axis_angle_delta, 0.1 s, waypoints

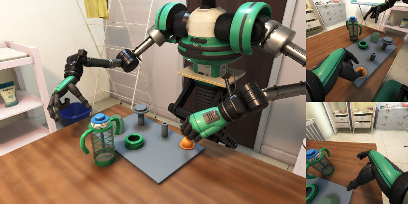R 663 -110 113, 0 64 -77, 100 1 1, 96, tips 15 -12 123, 23 106 124, 6 106 125, -10 40 67, -21 39 59. L 425 224 78, -22 -53 -82, -93 38 0, 14, tips 15 -27 124, 16 -67 125, 6 -44 73, -10 -41 66, -22 -39 59. Base. Camera 920 577 461, -62 -66 -42, -73 69 -1

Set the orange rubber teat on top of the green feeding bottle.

right position: 0.1 -0.1 -0.1; thumb: 0.0 0.0 0.0; index: 0.0 0.0 0.0; middle: 0.0 0.0 0.0; ring: 0.0 0.0 0.0; little: 0.0 0.0 0.0
left position: -0.4 -0.8 -1.7; rotation: -0.46 0.33 0.82 0.8; gripper: 1.1; thumb: 0.0 -0.1 0.0; index: -0.1 0.1 0.0; middle: 0.0 0.1 0.0; ring: 0.0 0.1 0.0; little: 0.1 0.0 0.0
base: 0.0 0.0 0.0
